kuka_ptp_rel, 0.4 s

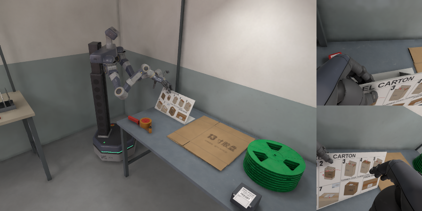R joints 54 64 -51 100 52 -88 26, 550 -269 302, 9 14 -99, 100 0 9, 96, tips 15 -12 123, 21 106 124, 4 106 125, -13 107 122, -28 104 102. L joints -34 54 6 56 -13 -70 99, 658 -132 196, 29 -72 -63, -63 -64 44, 5, tips 15 -36 124, 21 -55 126, 4 -56 125, -12 -54 122, -27 -54 109. Torso joints 524. Base. Camera 603 -1958 996, -3 89 -46, 100 5 2

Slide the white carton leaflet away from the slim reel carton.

L: GRIP(0.0)
L: SET_thumb({thumb_x 1.4, thumb_y -6.4, thumb_z -1.7})
L: SET_index({index_x 0.1, index_y 3.8, index_z -1.4})
L: SET_middle({middle_x 0.0, middle_y 2.1, middle_z -0.9})
L: SET_ring({ring_x -0.1, ring_y 3.8, ring_z 0.2})
L: SET_little({little_x -0.5, little_y 4.0, little_z 0.3})
